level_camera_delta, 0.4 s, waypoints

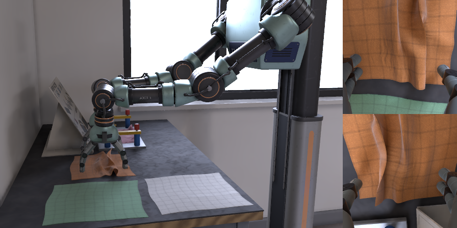R -256 398 1288, 0 99 -15, -98 -3 -21, 120, tips 0 -70 145, 12 68 147, -12 68 146. L -218 397 1124, -6 99 14, 98 3 22, 120, tips 0 69 145, 12 -68 147, -12 -68 146. Base. Camera 426, 0 19 98, 100 -1 0

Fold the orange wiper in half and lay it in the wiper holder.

R497507499494500499499t500501500i500500500m500500500 L500507502505501502501i500500500m500500500
